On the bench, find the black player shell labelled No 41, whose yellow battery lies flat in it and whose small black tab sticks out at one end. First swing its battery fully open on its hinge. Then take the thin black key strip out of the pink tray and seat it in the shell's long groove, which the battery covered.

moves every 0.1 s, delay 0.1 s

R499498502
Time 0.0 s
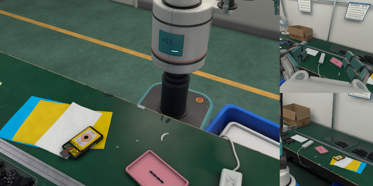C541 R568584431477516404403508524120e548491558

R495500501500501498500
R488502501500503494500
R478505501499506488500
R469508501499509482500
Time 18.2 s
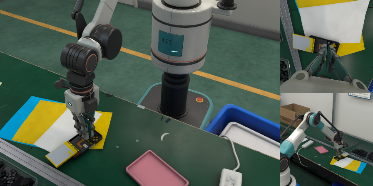C541 R450668398493599492568510573005e500541490

R500499501
hold
R500499501
R501502501
R502506501
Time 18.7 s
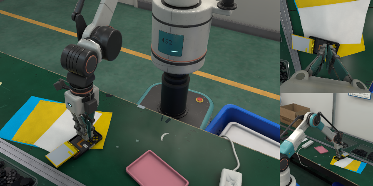C541 R450669398493599493568510573005e500542489

R502507501
R501506501499499501500
R500504501
R500502501
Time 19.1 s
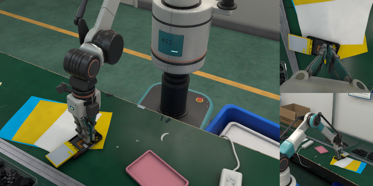C541 R451673398492599492567512573005e500543489

hold
R500499501
hold
hold
R500498501500500500503
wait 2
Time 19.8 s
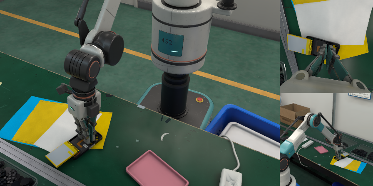C541 R451673398492599492567511573007e500543488

hold
hold
hold
R500492501499500501500
R501482502497500502540
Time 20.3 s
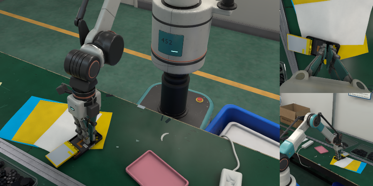C541 R451672398491599491567512573008e500542489

R502470504492500504540
R503461507487500506540
R506459513485500508540
R508462516485500508521
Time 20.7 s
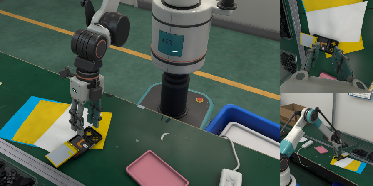C541 R453657401483595475565530570063e506526499

R508471515486500507500
R506480513489500506500
R503490507494500503500
R501496503498500501500
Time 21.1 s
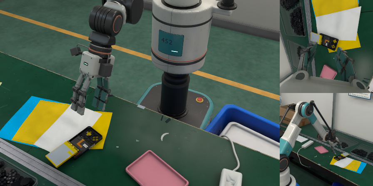C541 R456648406475588460562546564069e510516508

hold
R500499501
hold
hold
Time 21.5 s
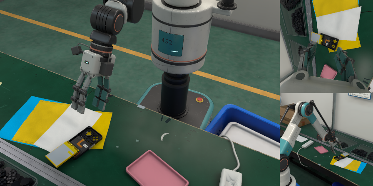C541 R455648406475588460561547563069e510516508

hold
hold
hold
hold
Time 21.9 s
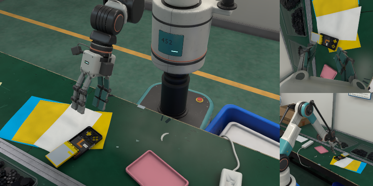C541 R455648406475588460561547564069e510516508

hold
hold
hold
hold
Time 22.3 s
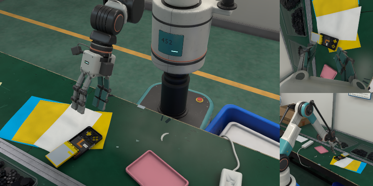C541 R455648406475588460561547564069e510516508

done
